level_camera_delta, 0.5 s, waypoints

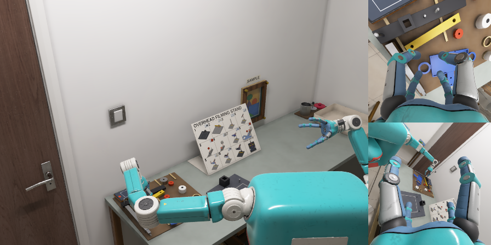R 535 848 1462, -95 7 -29, -30 -1 96, 126, tips 0 -73 123, 72 0 123, 0 72 123, -72 0 123. L -219 1151 1429, 20 95 25, 49 -32 81, 50, tips 0 32 123, 32 0 123, 0 -32 123, -32 0 123. Base. Camera 1253, -1 47 88, 100 3 0

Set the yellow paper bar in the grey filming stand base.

R500500500500500500500 L471552527475452515501t500500500i500500500m500500500r500500500 B500500500
